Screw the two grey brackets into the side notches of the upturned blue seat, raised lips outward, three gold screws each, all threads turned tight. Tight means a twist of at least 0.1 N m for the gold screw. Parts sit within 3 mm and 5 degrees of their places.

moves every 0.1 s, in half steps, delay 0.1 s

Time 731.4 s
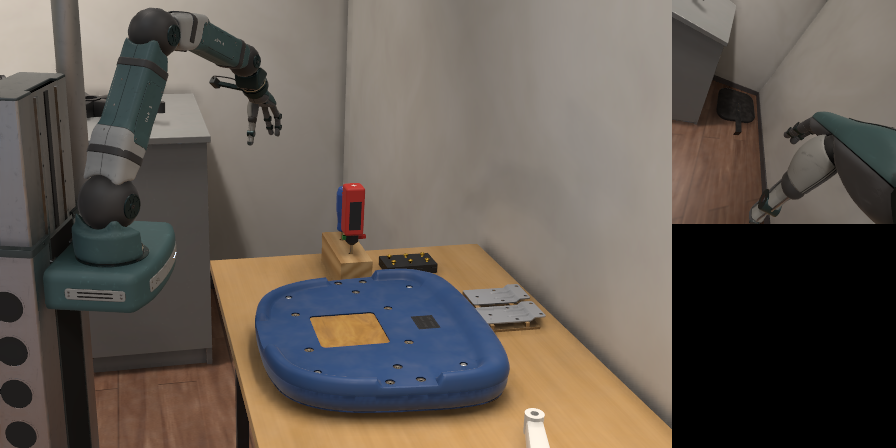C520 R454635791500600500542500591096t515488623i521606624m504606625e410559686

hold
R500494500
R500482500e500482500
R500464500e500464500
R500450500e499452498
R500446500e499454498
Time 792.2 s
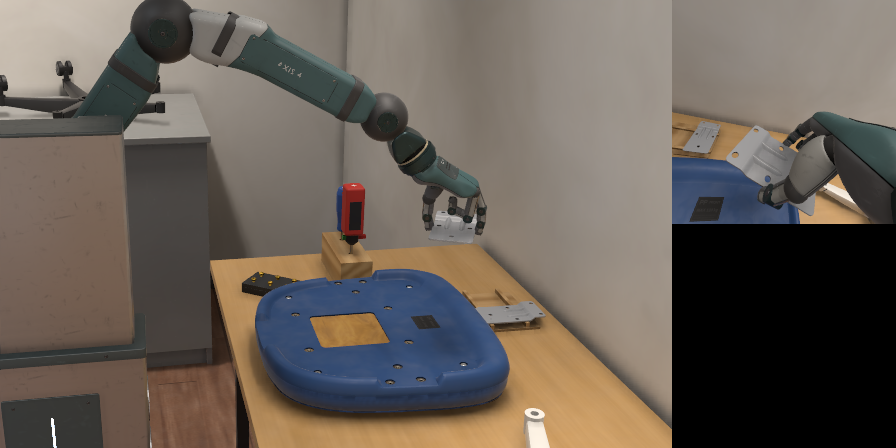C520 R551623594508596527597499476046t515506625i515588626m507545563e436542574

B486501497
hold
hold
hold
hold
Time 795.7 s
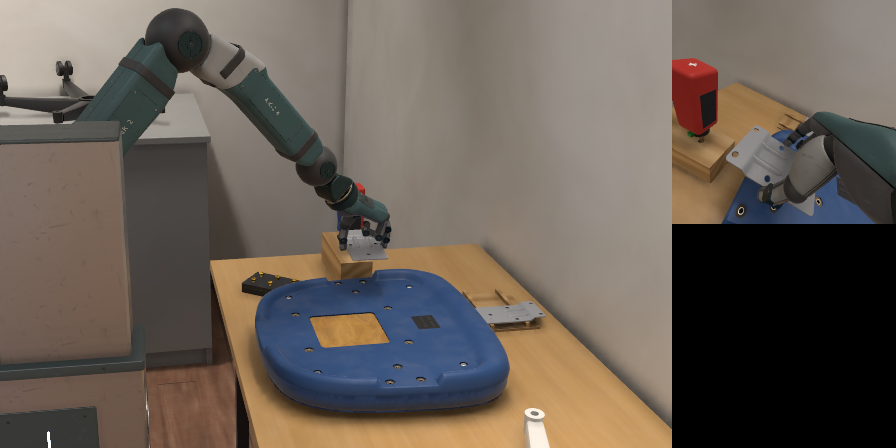C520 R514661660494594533598500519046t515506625i515588626m507545563e438551599

R483554495
R489542498500498500500
R496528499
R499518499
R499514499
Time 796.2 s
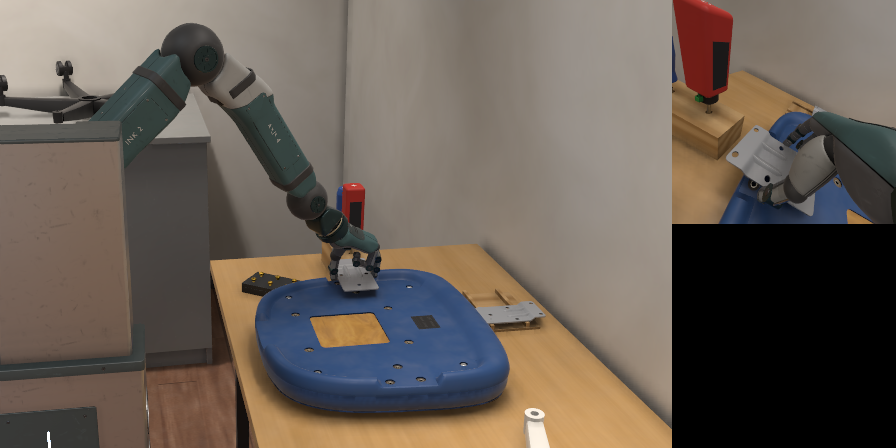C520 R511673659494595532598499521046t515506625i515588626m507545563e442555602

R499512499
R500508500
R500502500t500509500i501490500
Rt500503500i500497500
Rt500499500i500501500
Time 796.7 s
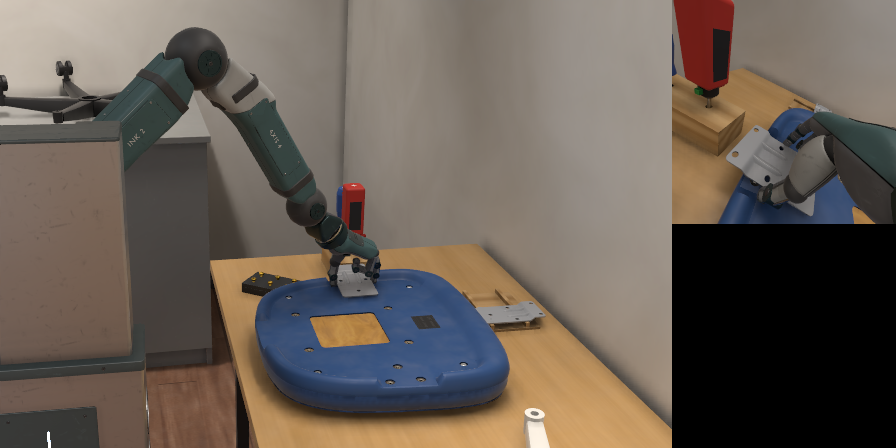C520 R510675659494595532598499521046t515506625i515588626m507545563e443557602

Rt500497500i500503500
Rt500498500
Ri500501500
hold
hold
R499464504t500494500i500505500m500499504
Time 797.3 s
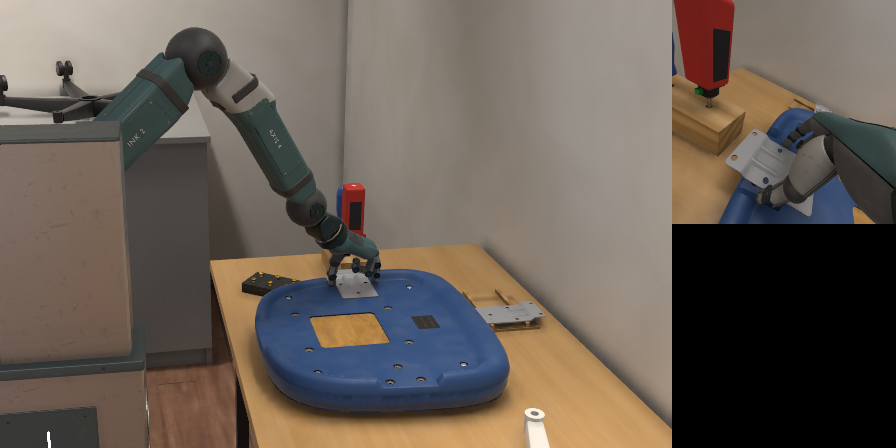C520 R510675659494595532598499521049t515503625i515590626m507545563e443557602

R499432510500498500500t500492500m500499506
R496426516t500495500m500500506
R496448519500496500500i500502500m500500506
R498474514m500500505
R499490507m500499504
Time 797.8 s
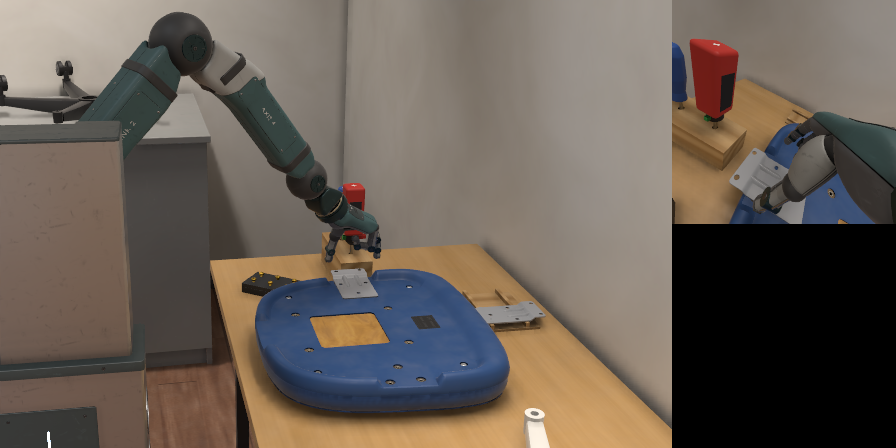C520 R510662662494595532597499523058t515497625i515596626m507544571e437550599

hold
hold
R492524523506502503500m500500501
R487544546511504502500t500503501i500497501m500500499
R488548549511504502500t500501500i500499500m500500501
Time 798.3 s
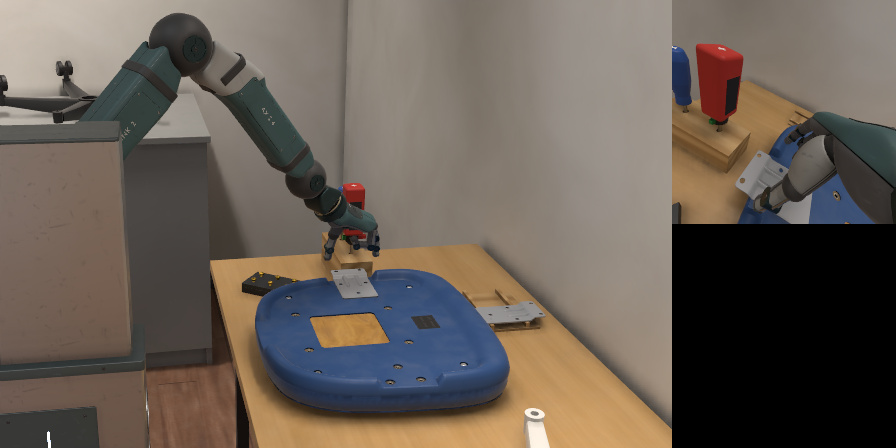C520 R509664665493594534598499522058t515497625i515596626m507543574e437551600

R491538533510502501500t500502500i500498500m500500499
R495528517m500500498
R497526509t500502500i500498500m500500497
R499524504t500499500i501500500m500500501
R499522501t500502500i500498500m499500500
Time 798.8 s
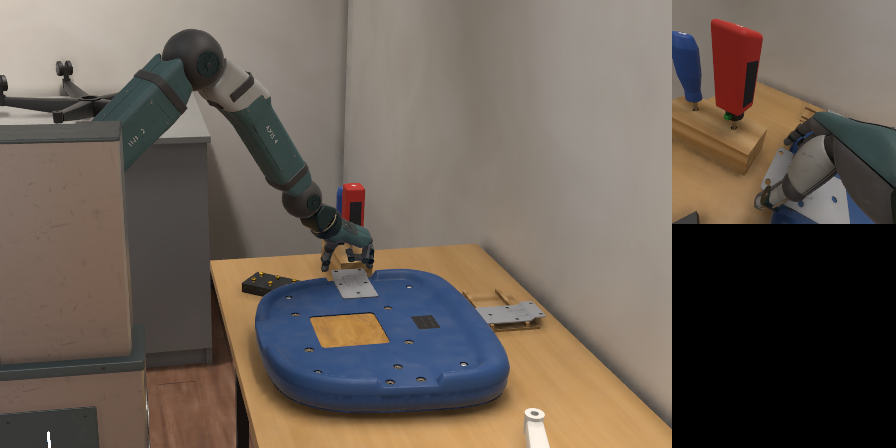C520 R507674672493592539598499521053t515500625i515593626m507543572e441559607

R500514500t500498499i500502499m500500503
R500506500m500500502
hold
Rt500505500i500494500
hold
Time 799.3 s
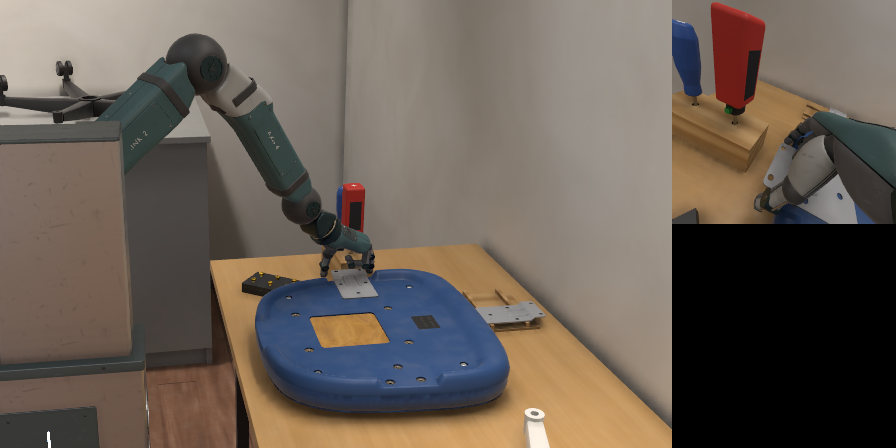C520 R507676672493592539598499521054t515499624i515593625m506543574e442560608

Rt500506500i500494500
Rt500505500i500500501
Rt500501500i500498500
Rt500503500i500494500m500500498
Rt500503500m500500497
Rt500505500m500500497
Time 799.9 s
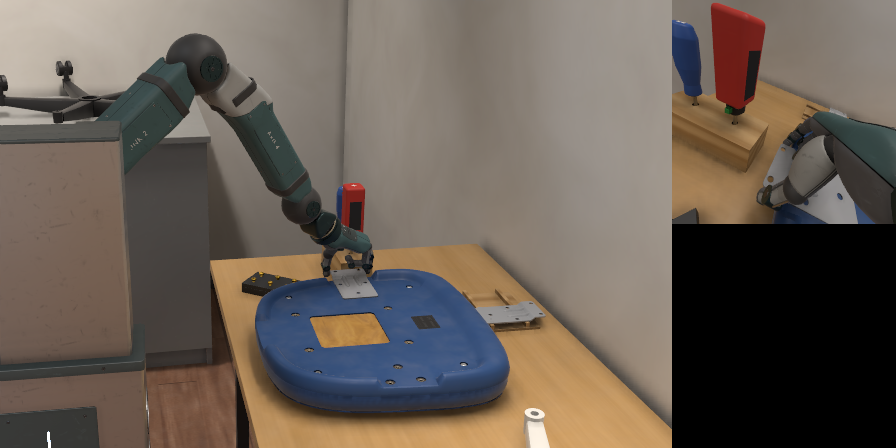C520 R507676672493592539598499521047t515504624i515588625m506543573e442560608

Rm500500497
Rm500500497
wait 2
R500498500
R500496500
R497496503501502501500
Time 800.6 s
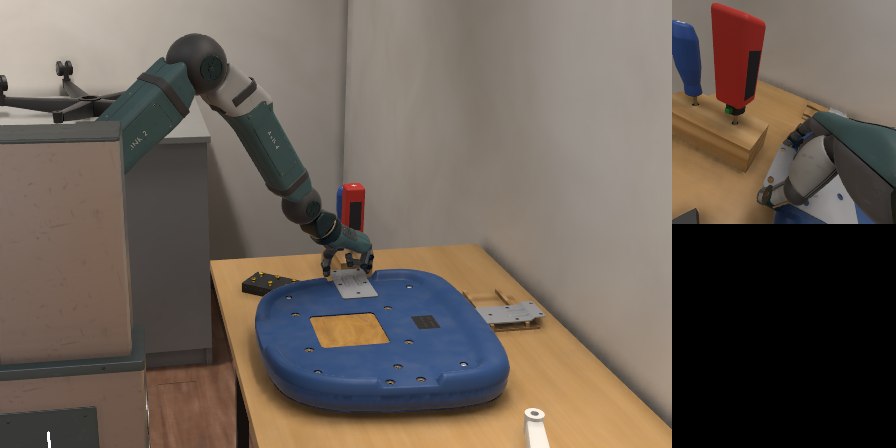C520 R507675672493592539598499521046t515504624i515588625m506543569e442560608

R495498506
R495500509503500500500
R495500509
R495500509
R496498507501500501500
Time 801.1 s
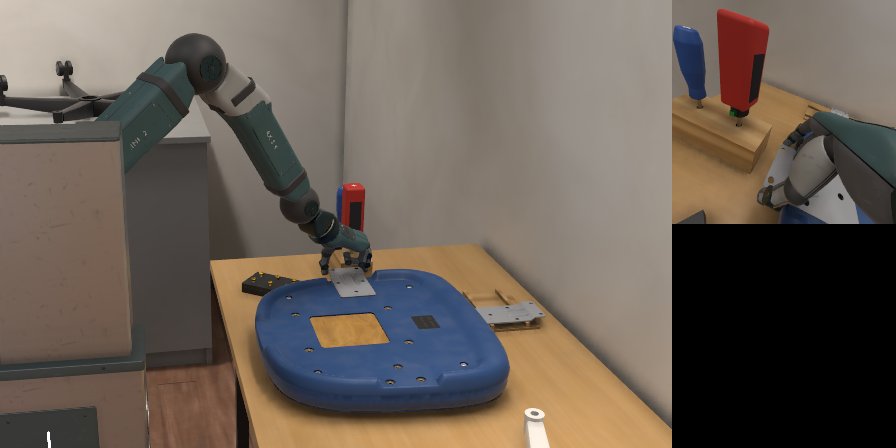C520 R506675674493591541598499520046t515504624i515588625m506543569e441560609

hold
R499500501
R500502500
R500504500
hold
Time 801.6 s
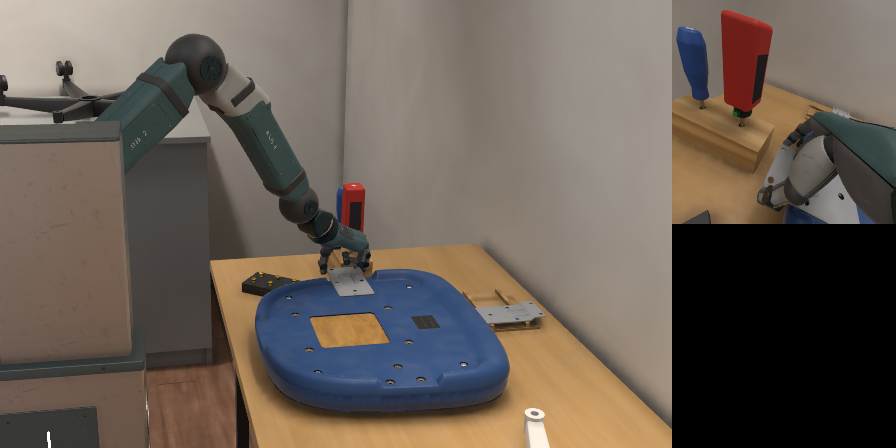C520 R506676675492591541598499520046t515504624i515588625m506543569e441560609

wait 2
R500498500
R500496500
hold
R503498500503502500500
R504498501
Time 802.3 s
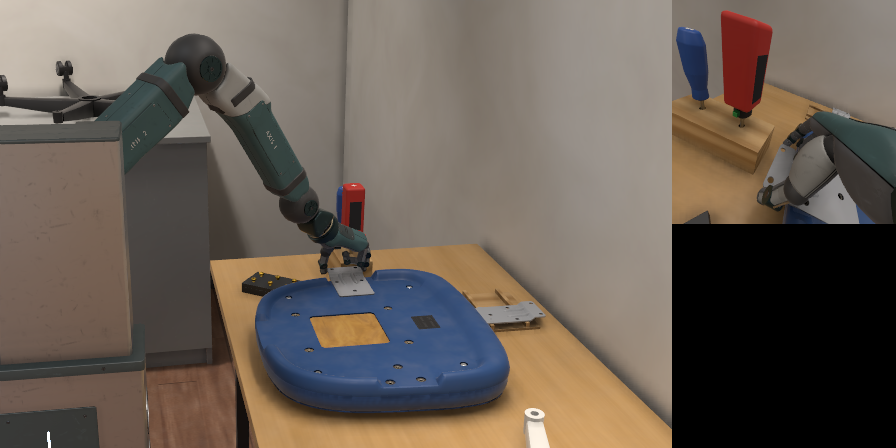C520 R506675675492591541598499520046t515504624i515588625m506543569e441560609

R504500501503504500500
hold
hold
R500502500500500500500
R500504500
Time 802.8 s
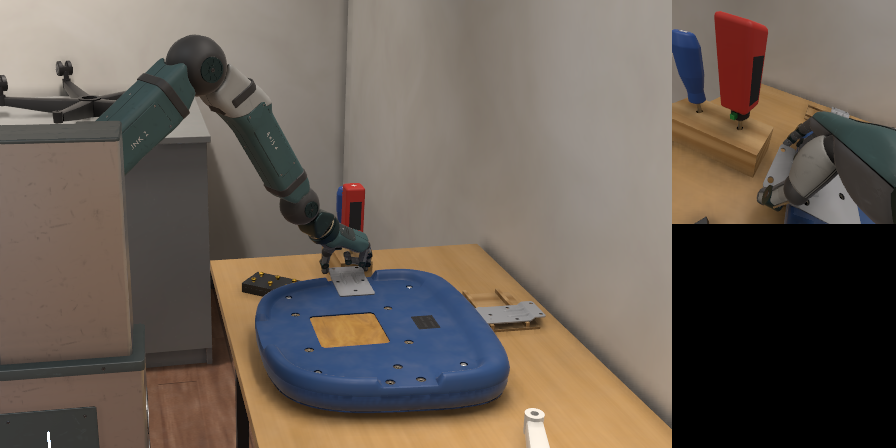C520 R507675675493590543598499518046t515504624i515588625m506543569e441560609

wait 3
Rt500502500i500498500
Rt500499500i500499500
Rt500498500i500502500
Rt500496500i500504500
Rt500494500i500506500m500500501
Rt500496500m500500503
Rt500499500m500500504
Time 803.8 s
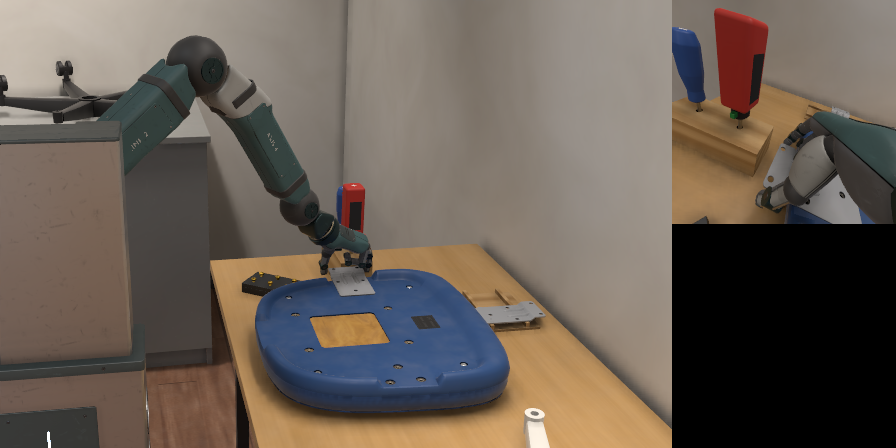C520 R507676675493590543598499518054t515499624i515593625m506543569e442561609

Rm500500504
R501484493
R504454481500502500500
R505436469500506500500
R507442457500508500500
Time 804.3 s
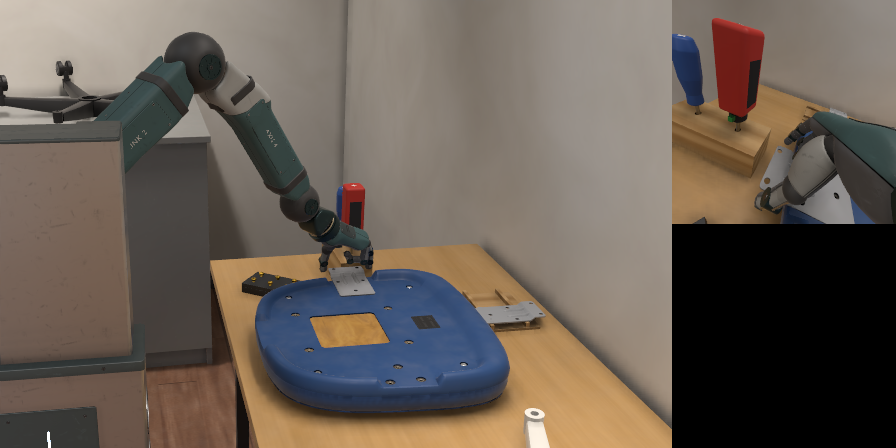C520 R507672674493590543598499517054t515500624i515595625m506543574e440558607

R508456459500508500500
R509468464500506500500
R505478477
R502490489
hold
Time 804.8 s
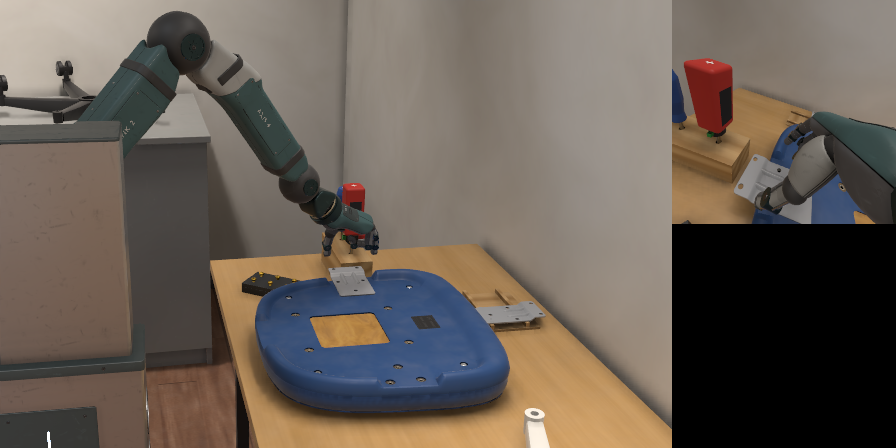C520 R509661664496590544599498512054t515500624i515595625m506543574e436550600

hold
hold
R500454500499500501500
R497408500497496500500i500499500
R492382500490488496500
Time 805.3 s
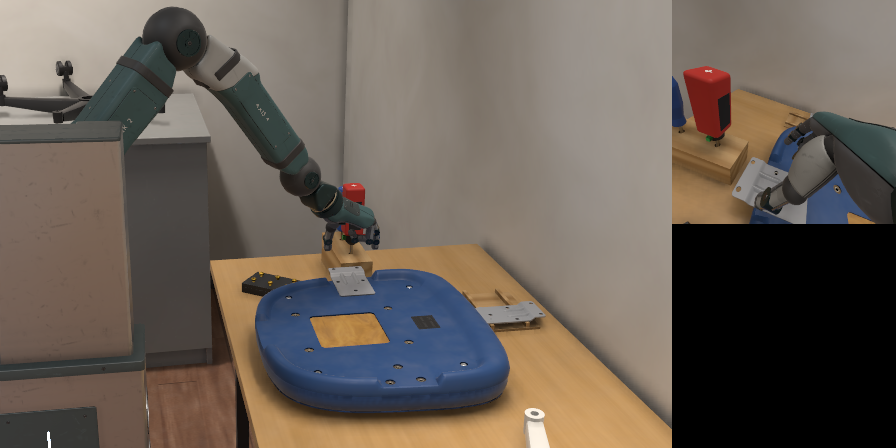C520 R509652664496590543599499513054t515500624i515594625m506543574e432546597

R486388500483482495500
R485400505479476496500
R482414505479476496500
R483434503481478496500
R489452503487482496500
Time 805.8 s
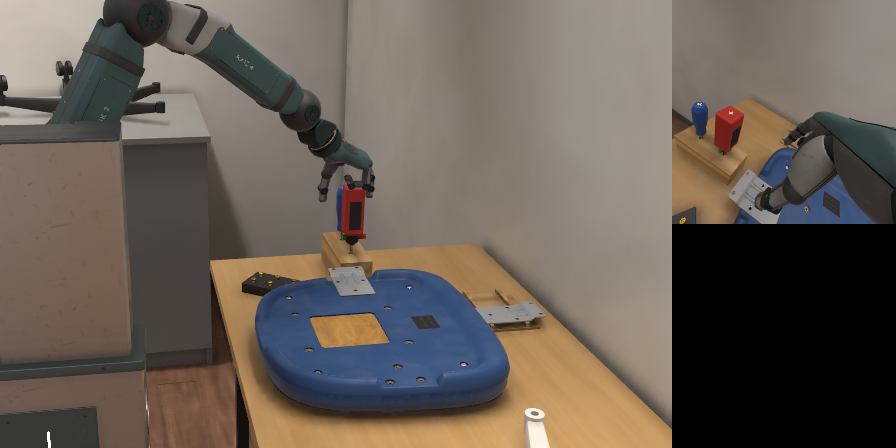C520 R505628664493596527595498531054t515500624i515594625m506543574e421538590

R493474502491490497500
hold
R499500501
hold
hold
hold
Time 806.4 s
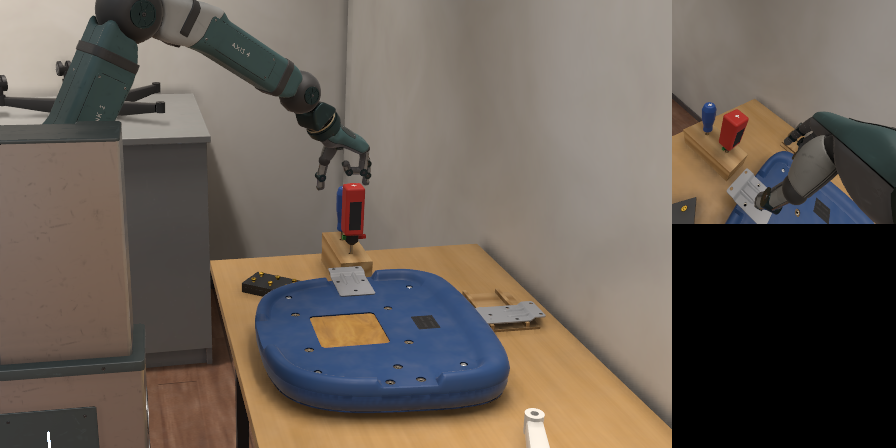C520 R504625664493597523593499536054t515500624i515594625m506543574e420537589

B502500500
R500500500500500500500 B507500502
B516500504
B525500507
B534500509
B542500511
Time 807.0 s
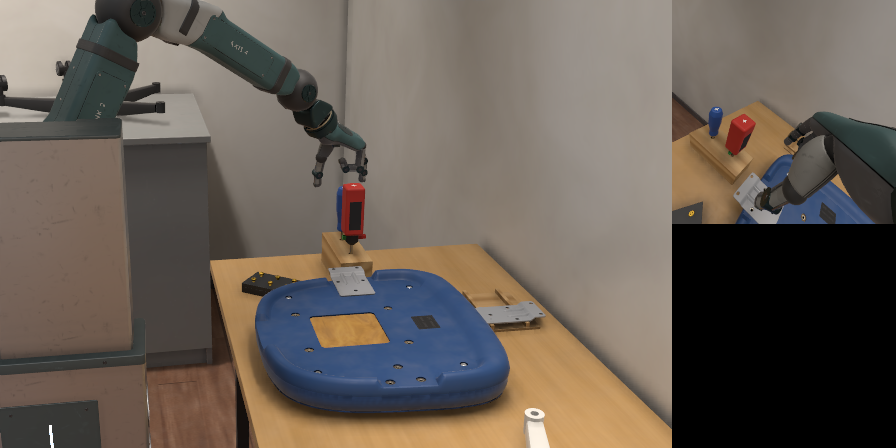C520 R501625673492597523593499537054t515500624i515594625m506543574e417537599

B549501513
B555501515
B560501515
B566501515
B570501518
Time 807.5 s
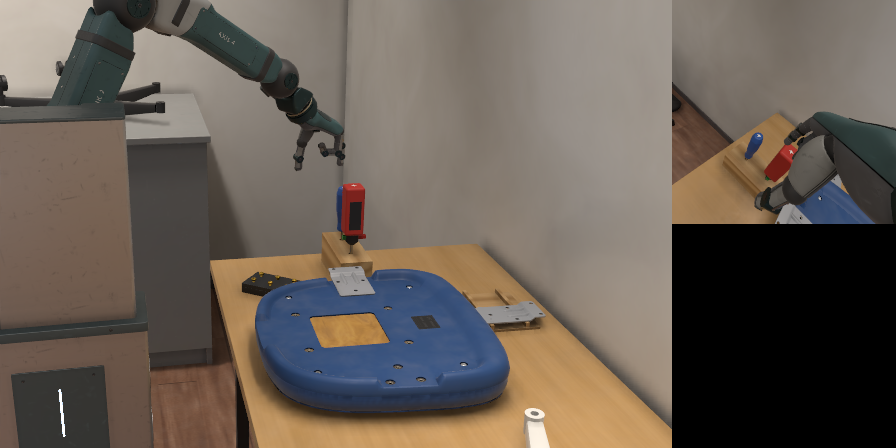C520 R491625701491597523591499541054t515500624i515594625m506543574e411537621

B573501518
B574501519
B575501519
R498500501 B574501520
B573501519
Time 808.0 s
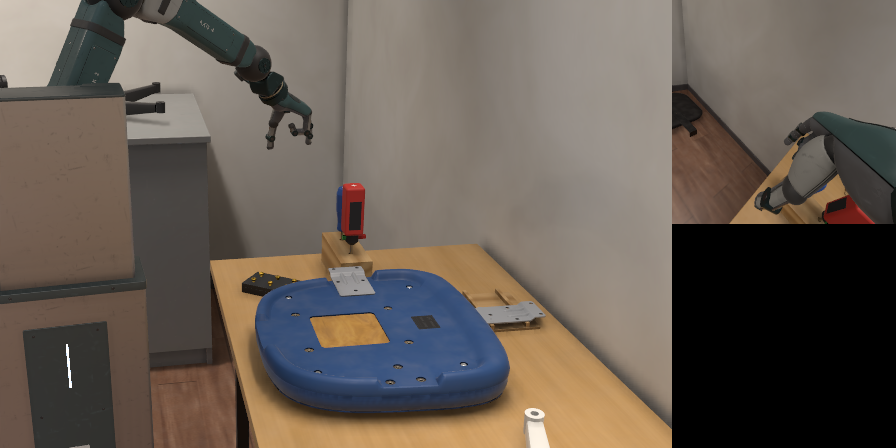C520 R470625747490597522588499547054t515500624i515594625m506543574e395537666

B571501519
R500498497 B568501518
B563501517
B557501515
R502500499 B551501513
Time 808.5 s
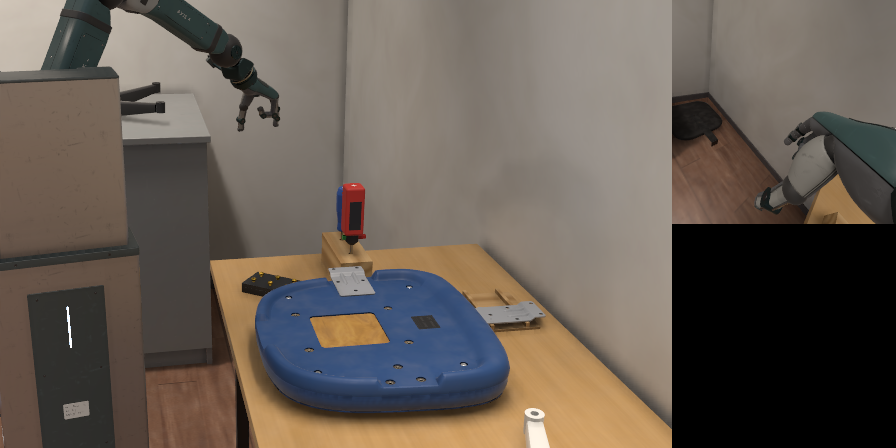C520 R451625783488597521585499553054t515500624i515594625m506543574e383537693

B545501511
B537501508
B529500506
B520500504
B511500503
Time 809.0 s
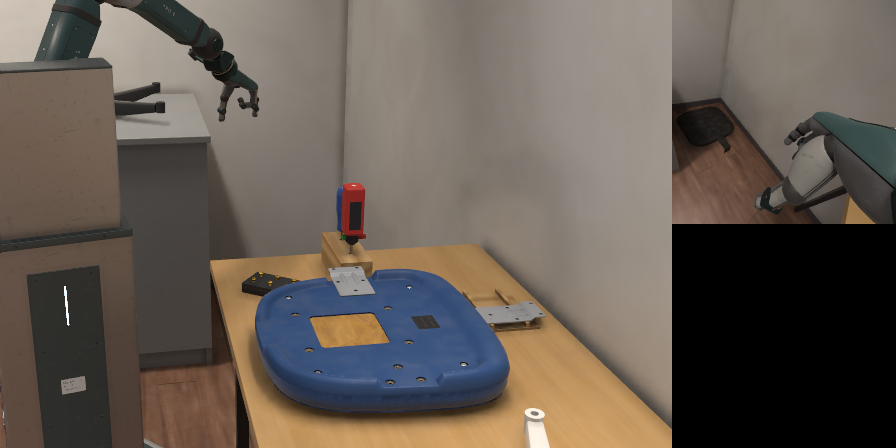C520 R438625807488597521583499556054t515500624i515594625m506543574e372537716

B505500501
B504500495
B508500487
B514500479
R500500500 B520500472
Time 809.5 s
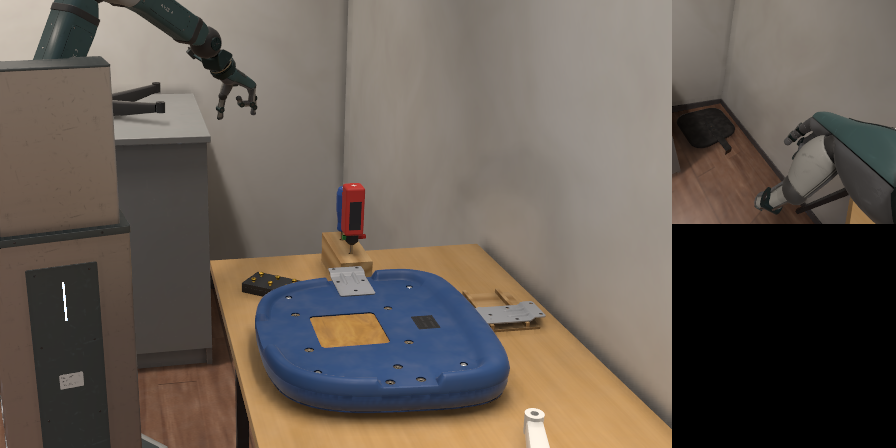C520 R439625809488597521584499554054t515500624i515594625m506543574e372537719

B526500465
B530499457
B534499450
B538498445
R501500499 B543498440
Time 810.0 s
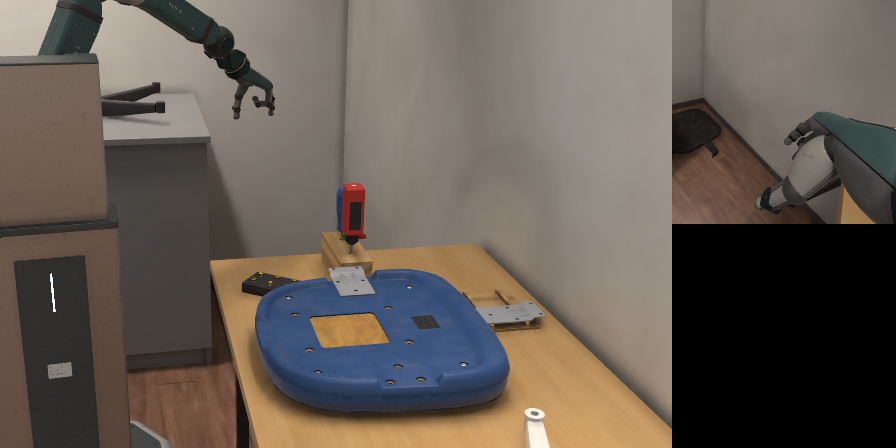C520 R452625809491597522591499542054t515500624i515594625m506543574e373537731

B547497434
B551497429
B554496425
B556496421
B558496418
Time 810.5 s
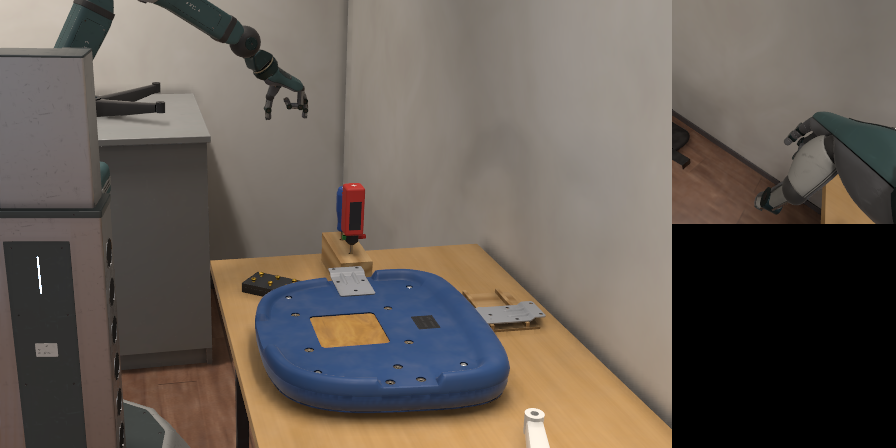C520 R472625806496597524598499521054t515500624i515594625m506543574e377537745

B561495416
R503500499 B563495413
B563495412
B564494412
B564494411
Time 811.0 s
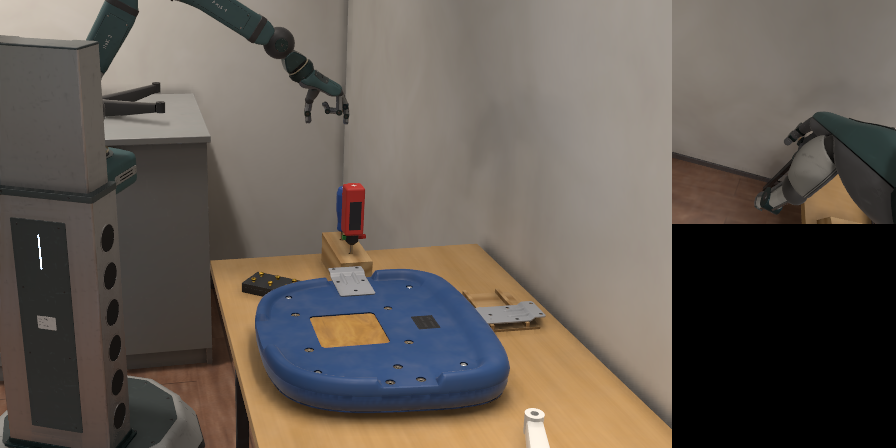C520 R498625795504597524600499491054t515500624i515594625m506543574e389537765

B564494412
B563495415
B562495416
B561495417
B559495418
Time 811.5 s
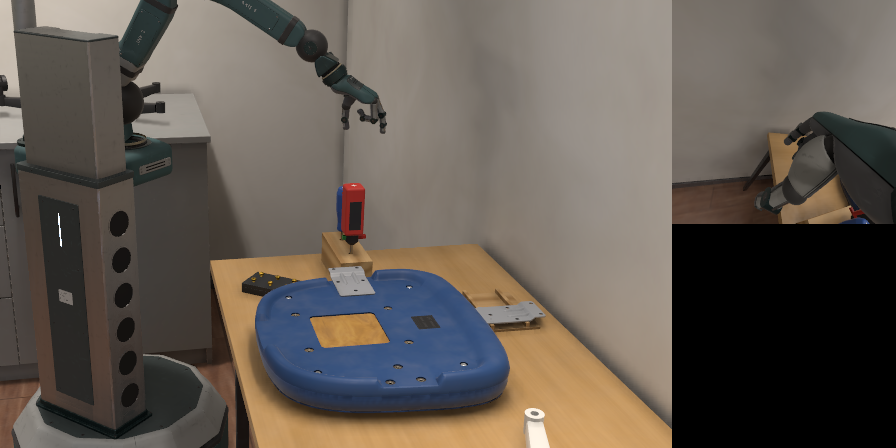C520 R520625776511597521592499460054t515500624i515594625m506543574e407537781

B556495423
B553495427
B550496432
R500500500 B547496438
B543497443
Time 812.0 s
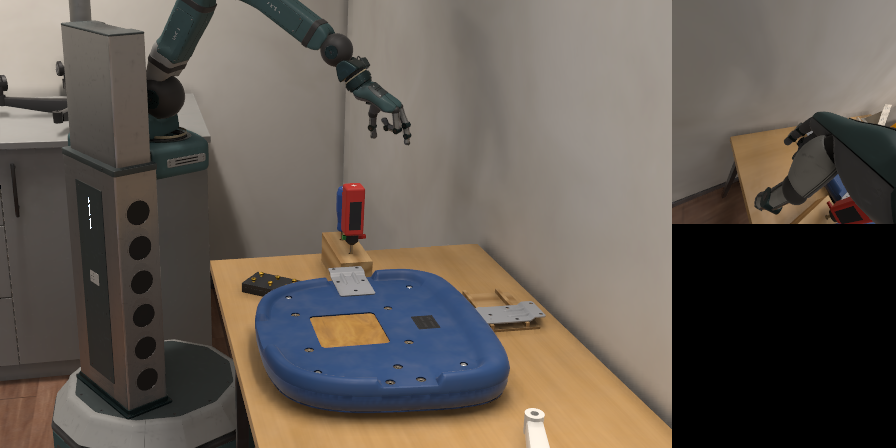C520 R535625751517597517575499434054t515500624i515594625m506543574e430537791

B538497448
B534497455
B530498461
R500500500 B525498469
R501500502 B519498476
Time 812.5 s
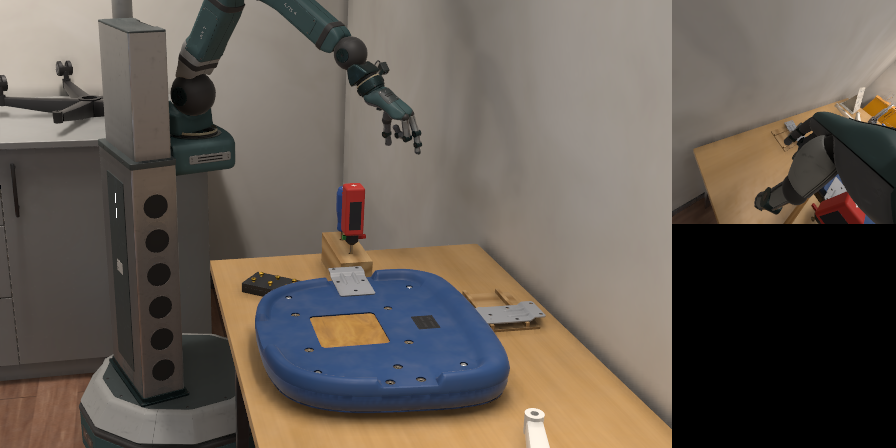C520 R540625735519597514563499422054t515500624i515594625m506543574e443537793

B514499482
R499500503 B509499490
B505499495
B506499492
B515499480
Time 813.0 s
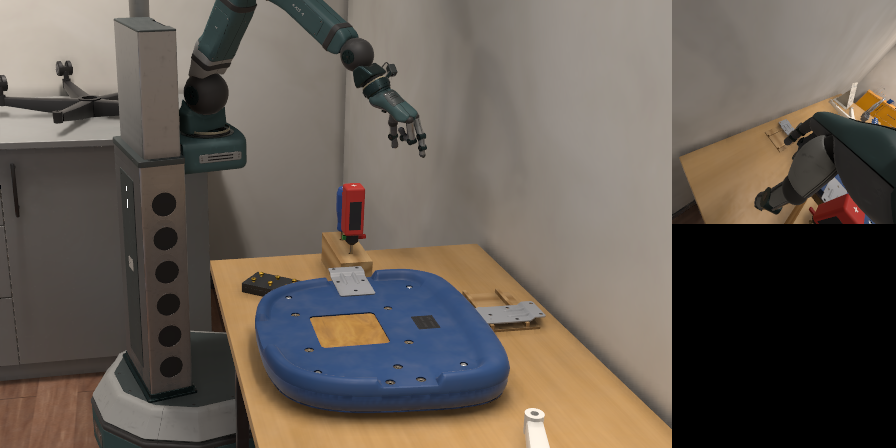C520 R541625732520597513559499419054t515500624i515594625m506543574e447537793

R501500497 B527498467
B539497458
B549497451
B558497443
R502502499 B563496436
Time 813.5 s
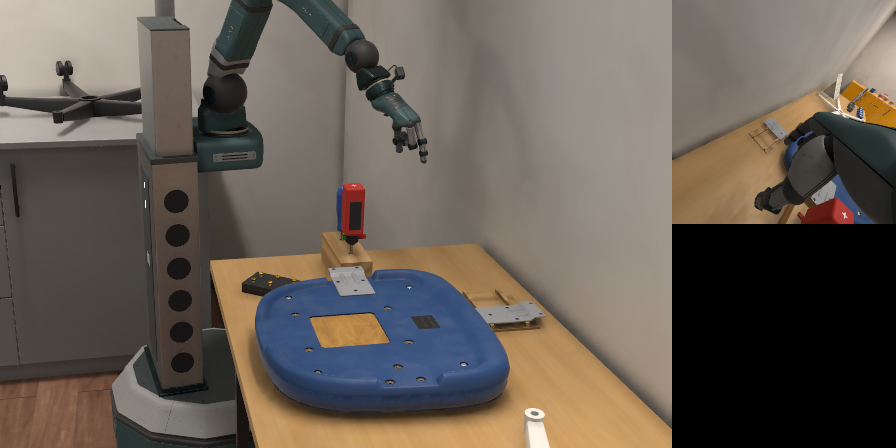C520 R543625717522597510545499411054t515500624i515594625m506543574e463537793

B567496429
B568496427
B567496429
B563497431
B556497438
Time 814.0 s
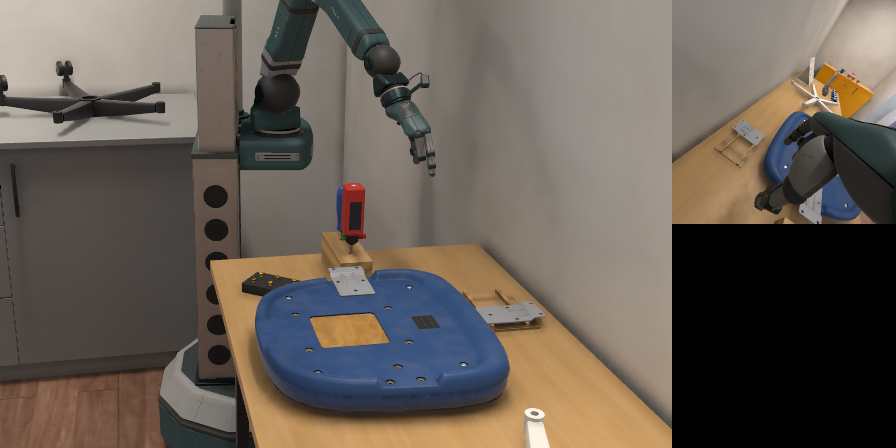C520 R547625693524597503519499402054t515500624i515594625m506543574e489537788

B548498446
B539499456
B528500471
R499498502 B516500483
R501498503
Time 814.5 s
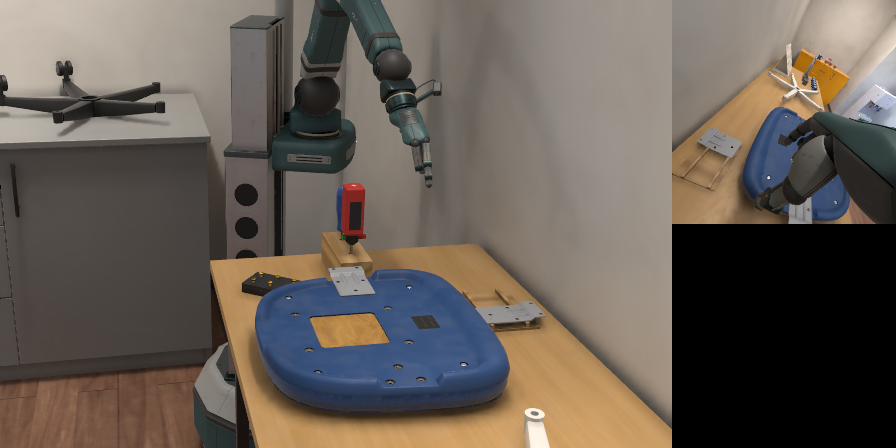C520 R546625678524597500503499400054t515500624i515594625m506543574e503537782

hold
hold
hold
hold
hold
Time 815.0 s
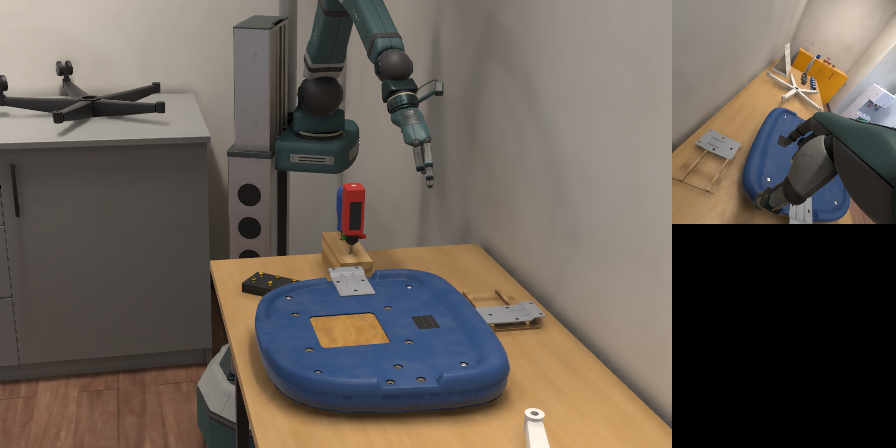C520 R546625678524597499503499400054t515500624i515594625m506543574e503537782

hold
hold
hold
R529524484500496500500t500501500i500499500
R557548468500492500500
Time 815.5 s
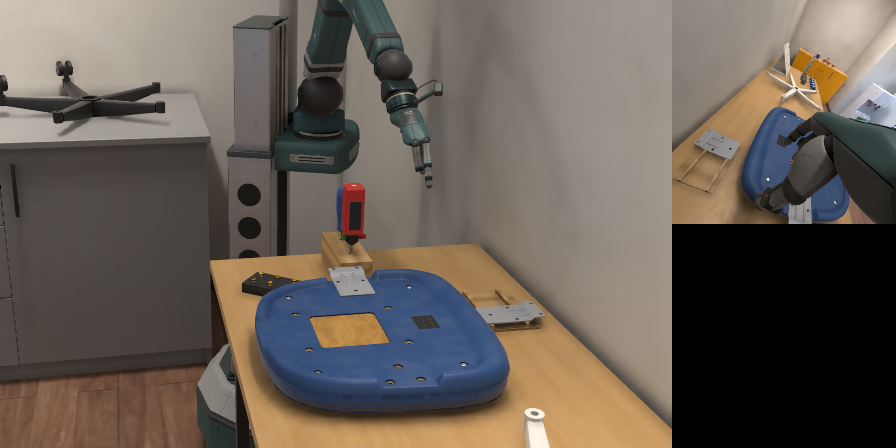C520 R546625678524597499503499400054t515500624i515594625m506543574e504538781

R573564458500490500500
R573562458500492500500
R571560461499492497500
R574562460498492499500
R572562460498492499500
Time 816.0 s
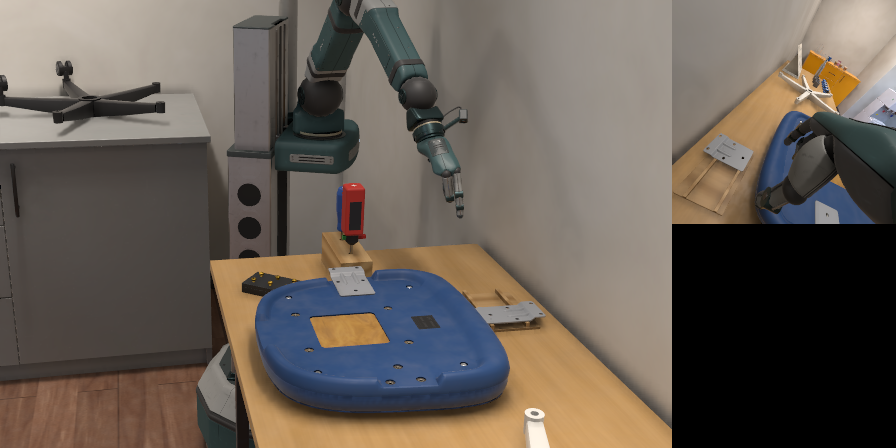C520 R562639669524597502510499400053t515500624i515593625m506543574e512548768

R572560460498492499500
R572560460499494497500
R574562460499494497500
R569562462498494499500
R560558467498494499500
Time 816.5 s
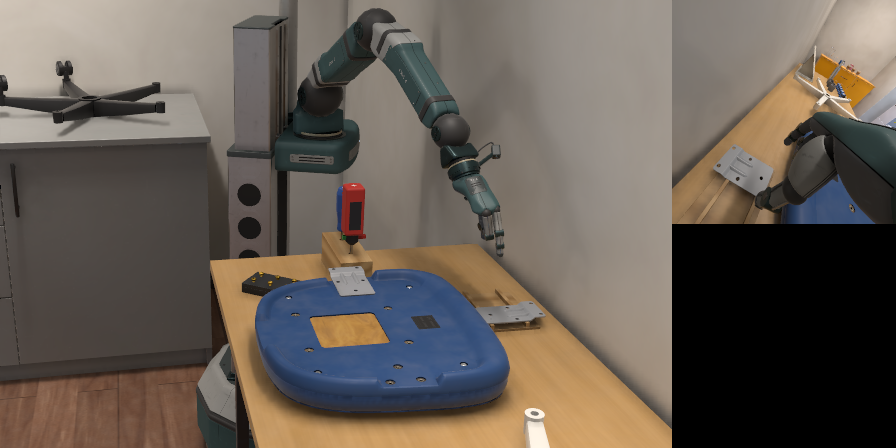C520 R580655658524597503516499401053t515500624i515593625m506543574e523566755

R540554478
R520548489
R506528496
hold
R500500500
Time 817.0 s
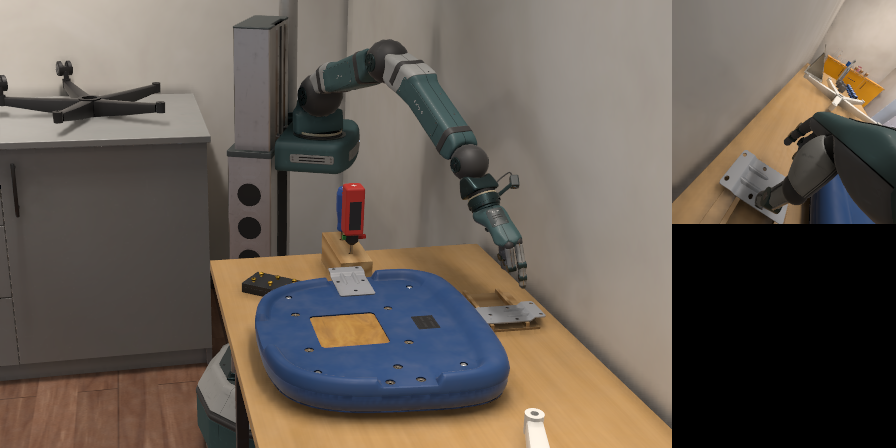C520 R589668653525597504519499402053t515500624i515593625m506543574e529580749

hold
R500506500
R500538500
R500572500
R500576500
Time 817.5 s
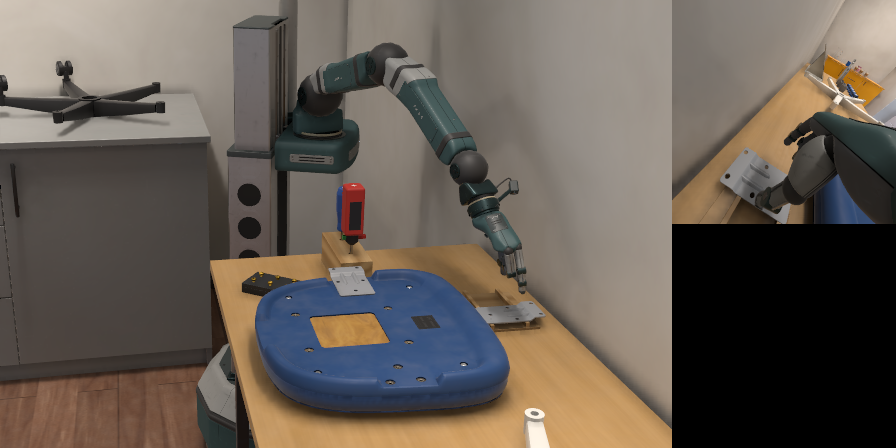C520 R589675653525597504519499402053t515500624i515593625m506543574e529584747

R500558500500500500500
R499540502
R499536502
R500530500
R500528500
